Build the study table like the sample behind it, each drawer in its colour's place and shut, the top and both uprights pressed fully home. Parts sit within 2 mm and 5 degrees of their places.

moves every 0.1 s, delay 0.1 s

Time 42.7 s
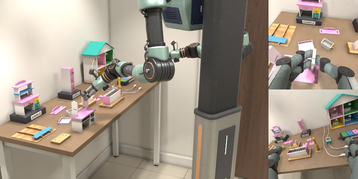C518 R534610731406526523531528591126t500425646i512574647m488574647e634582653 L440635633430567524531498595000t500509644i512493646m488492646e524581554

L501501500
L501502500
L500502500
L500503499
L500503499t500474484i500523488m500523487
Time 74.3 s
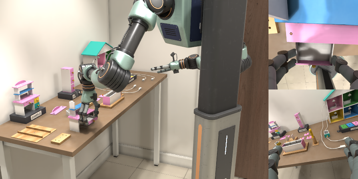C518 R534627731406526523531528591126t500425646i512574647m488574647e634599653 L447655608500600500550500587069t500545646i512459647m488458646e482582538

L496499502
L496499502
L496499502
L498499501
hold
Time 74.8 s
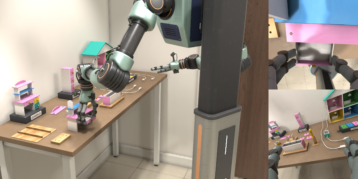C518 R534627731406526523531528591126t500425646i512574647m488574647e634599653 L445655610500600500550500587069t500545646i512459647m488458646e481583540

hold
hold
L505499497
L509499495
L508498496
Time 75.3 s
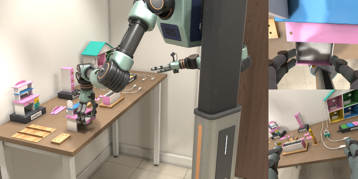C518 R534627731406526523531528591126t500425646i512574647m488574647e634599653 L445655609500600500550500587069t500545646i512459647m488458646e481583540

hold
hold
hold
L497500502
L494500503
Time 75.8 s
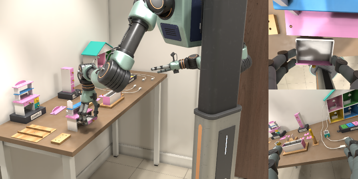C518 R534627731406526523531528591126t500425646i512574647m488574647e634599653 L447654608500600500550500587069t500545646i512459647m488458646e482582538

L494499503
L495499502
L496499502
L497500502
L497500502
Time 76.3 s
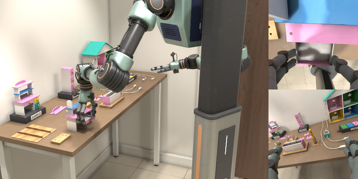C518 R534627731406526523531528591126t500425646i512574647m488574647e634599653 L444655610500600500550500587069t500545646i512459647m488458646e481584541

L496500502
L495499502
L496498502
hold
L500499500
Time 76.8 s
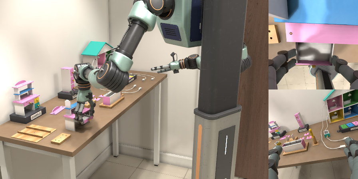C518 R534627731406526523531528591126t500425646i512574647m488574647e634599653 L441655612500600500550500587069t500545646i512459647m488458646e480584543

hold
hold
L505499497
L509499495
L508499495
hold
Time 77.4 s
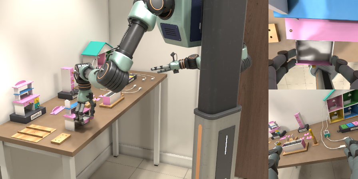C518 R534627731406526523531528591126t500425646i512574647m488574647e634599653 L443655611500600500550500587069t500545646i512459647m488458646e481584542

hold
L501499500
hold
L498498501
L494498503
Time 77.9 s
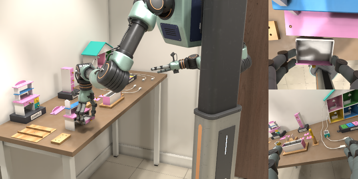C518 R534627731406526523531528591126t500425646i512574647m488574647e634599653 L444655610500600500550500587069t500545646i512459647m488458646e481584541

L493498503
L495499503
L496499502
L497500502
L497500501
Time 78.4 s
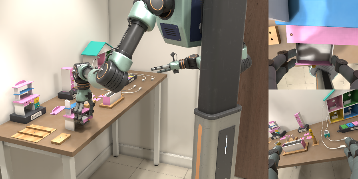C518 R534627731406526523531528591126t500425646i512574647m488574647e634599653 L441654612500600500550500587069t500545646i512459647m488458646e480584544

L496500502
L495499502
L496499502
L498499501
hold
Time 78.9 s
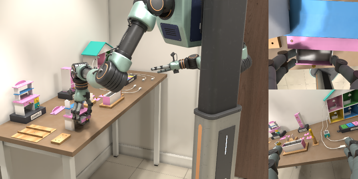C518 R534627731406526523531528591126t500425646i512574647m488574647e634599653 L438655613500600500550500587069t500545646i512459647m488458646e479585546

hold
Lt500490499i500508499m500508500
Lt500497500i500503500m500503500
Lt500501500i500499500m500499500
Lt500502500i500498500m500498500
Lt500503500i500496500m500496500
Lt500504500i500496500m500496500
Lt500506500i500491500m500493500
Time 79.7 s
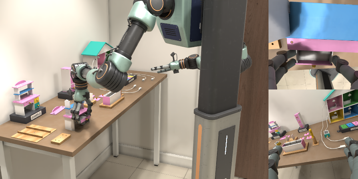C518 R534627731406526523531528591126t500425646i512574647m488574647e634599653 L438655613500600500550500587074t500547646i512457647m488455647e479585546

Lt500504500
hold
Li500498500
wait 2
L501499499500500501500
L506500497502500505500
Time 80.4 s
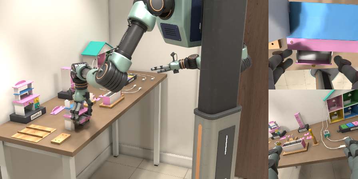C518 R534627731406526523531528591126t500425646i512574647m488574647e634599653 L438655613500600500550500587087t500552646i512449647m488449647e479585546

L511500494505500509500
L515500491506500511500
L517500490507500512500
L517500491507500513500
L517501492508500513500
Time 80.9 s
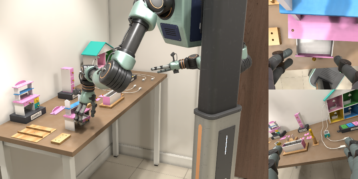C518 R534627731406526523531528591126t500425646i512574647m488574647e634599653 L443655610485599508550500587087t500552646i512449647m488449647e484582535

L517502496508500513500
L517503501507500513500
L518504511507499513500
L518506521507499513500
L516506523506500511500
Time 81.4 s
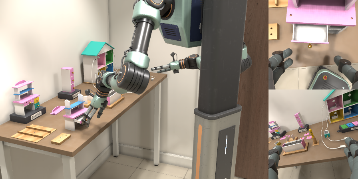C518 R534627731406526523531528591126t500425646i512574647m488574647e634599653 L451656611463591521549500587087t500552646i512449647m488449647e503583528

L513505519504500509500
L507502510503500505500
L503501503
hold
hold
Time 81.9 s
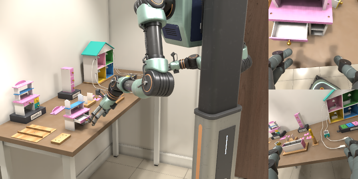C518 R534627731406526523531528591126t500425646i512574647m488574647e634599653 L456658619452584527549500587087t500552646i512449647m488449647e522589536

hold
hold
L500500499
hold
hold
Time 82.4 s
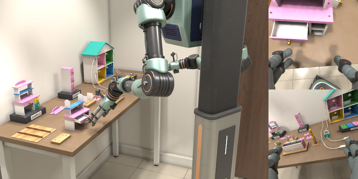C518 R534627731406526523531528591126t500425646i512574647m488574647e634599653 L456659618452584527549500587087t500552646i512449647m488449647e522589536

hold
L495498502
L491497504
L488497506
L488497507
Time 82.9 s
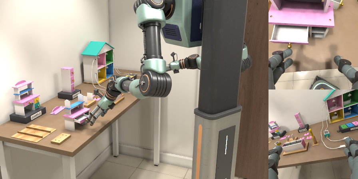C518 R534627731406526523531528591126t500425646i512574647m488574647e634599653 L453658619452584527549500587087t500552646i512449647m488449647e519590536

L488497506
L488498506
L489499506
L491499505
L495499503
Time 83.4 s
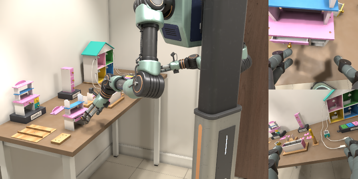C518 R534627731406526523531528591126t500425646i512574647m488574647e634599653 L447658623452584527549500587087t500552646i512449647m488449647e513592539

hold
hold
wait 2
L499499500500501500500
L498500500500502500500
hold
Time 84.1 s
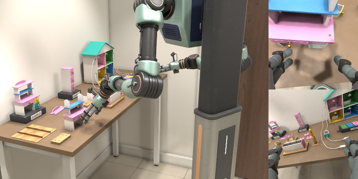C518 R534627731406526523531528591126t500425646i512574647m488574647e634599653 L446658624452584527550500587087t500552646i512449647m488449647e512592540

hold
hold
L506488497t500491500i500508500m500508500
L511475496t500487500i500512500m500512500
L508461500500499501500i500512500m500512500
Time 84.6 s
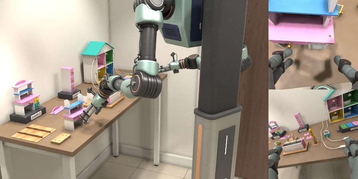C518 R534627731406526523531528591126t500425646i512574647m488574647e634599653 L446656624453584528551500586084t500551646i512450647m488450647e511591539

L501453507i500512500m500512500
L496448513500498500500t500497500i500505500m500505500
L494448518500498500500t500497500i500505500m500505500
L492455525500498501500t500496500
L490462534500497501500t500499500i500501500m500501500
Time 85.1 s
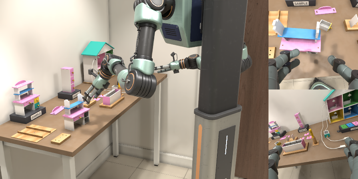C518 R534627731406526523531528591126t500425646i512574647m488574647e634599653 L446630629451583527548500588057t500538646i512465647m488465647e504593543

L487474542501497501500t500495499i500504499m500504499
L485485548501497502500t500498500i500501500m500501500
L484493551500497502500t500495500i500504500m500504500
L484497551500497501500t500500501i500499500m500499500
L484499551501497501500i500499500m500499500
